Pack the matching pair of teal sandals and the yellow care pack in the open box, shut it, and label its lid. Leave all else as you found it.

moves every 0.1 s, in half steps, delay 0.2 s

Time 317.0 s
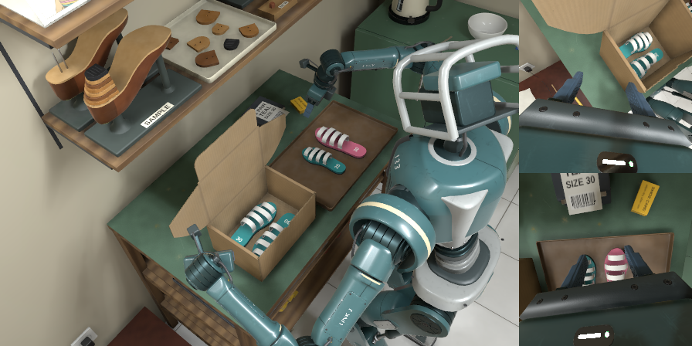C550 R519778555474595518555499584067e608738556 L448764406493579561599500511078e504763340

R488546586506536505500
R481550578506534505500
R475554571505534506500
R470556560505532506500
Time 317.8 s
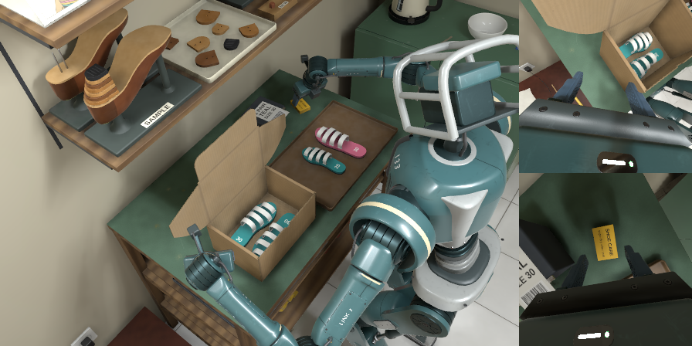C550 R513798586480591536587500549067e598746552 L448764406493579561599500511078e504763340

hold
R500500500
R500502500
R499510504
R500518510
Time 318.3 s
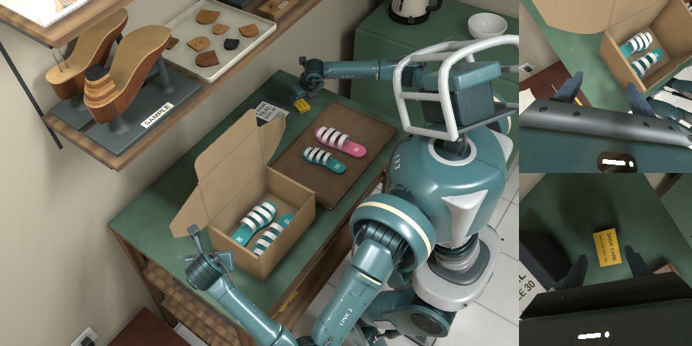C550 R512799586480591537588500547067e597746552 L448764406493579561599500511078e504763340

R498530513500498500500
R495536516502498501490
R495532514
R497522508
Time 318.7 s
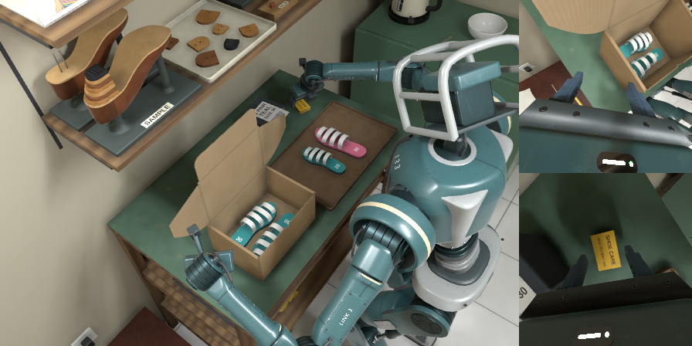C550 R512804588480591537588500548067e596748551 L448764406493579561599500511078e504763340

R498510503
hold
hold
R500500500500500500485
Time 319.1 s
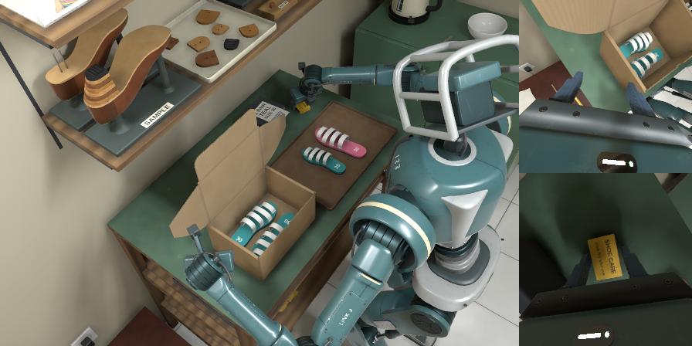C550 R511808590480590538588500548057e595749550 L448764406493579561599500511078e504763340

hold
hold
hold
hold
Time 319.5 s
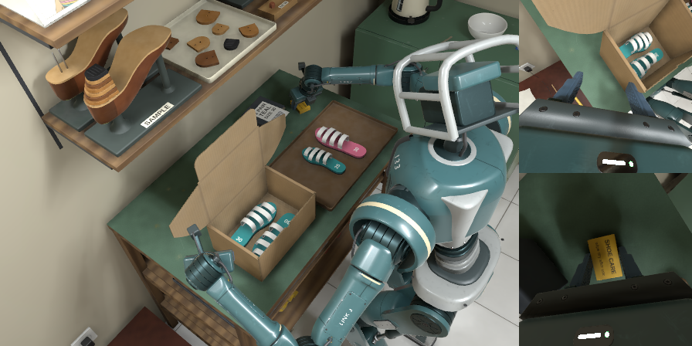C550 R511808590480590538588500548044e595749550 L448764406493579561599500511078e504763340

hold
R500490500
R501478498
R507460490500494500500
R517448480500488500500
R527440460500480500500
